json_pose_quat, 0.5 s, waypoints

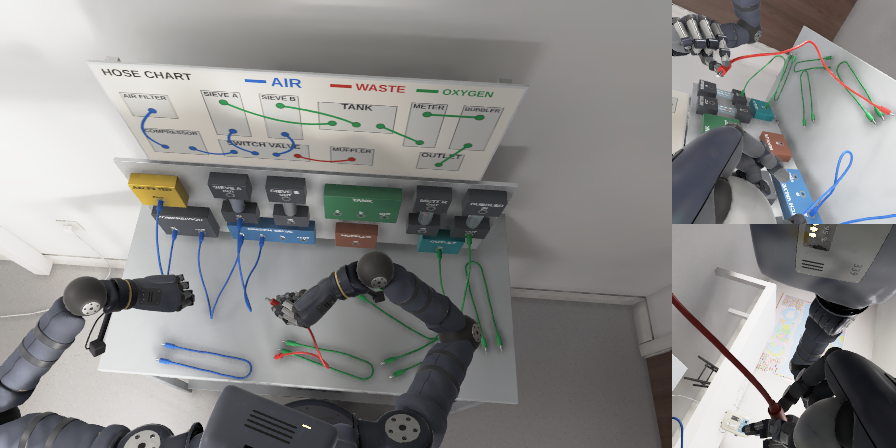R 364 -6 423, 37 82 -44, -91 41 -1, 0, tips 15 42 124, 15 63 125, 7 45 63, -10 41 57, -22 41 52. L 406 226 372, 41 -7 -91, 17 99 0, 19, tips 15 -23 124, 15 -71 125, 6 -43 74, -10 -40 66, -21 -39 59. Base. Camera 69 -112 1442, 42 -2 -91, -5 -100 -1
{"right": {"position": [0.364, -0.006, 0.423], "rotation": [0.444, -0.462, 0.713, 0.284], "gripper": 0.000, "thumb": [0.015, 0.042, 0.124], "index": [0.015, 0.063, 0.125], "middle": [0.007, 0.045, 0.063], "ring": [-0.010, 0.041, 0.057], "little": [-0.022, 0.041, 0.052]}, "left": {"position": [0.406, 0.226, 0.372], "rotation": [0.213, 0.083, 0.973, -0.020], "gripper": 0.019, "thumb": [0.015, -0.023, 0.124], "index": [0.015, -0.071, 0.125], "middle": [0.006, -0.043, 0.074], "ring": [-0.010, -0.040, 0.066], "little": [-0.021, -0.039, 0.059]}, "base": [0.000, 0.000, 0.000]}

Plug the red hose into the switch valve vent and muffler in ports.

{"right": {"position": [0.416, -0.015, 0.586], "rotation": [0.542, -0.314, 0.745, 0.230], "thumb": [0.019, 0.070, 0.109], "index": [0.021, 0.034, 0.112], "middle": [0.006, 0.045, 0.063], "ring": [-0.010, 0.044, 0.055], "little": [-0.022, 0.042, 0.051]}, "left": {"thumb": [0.016, -0.022, 0.124], "index": [0.015, -0.070, 0.125]}}
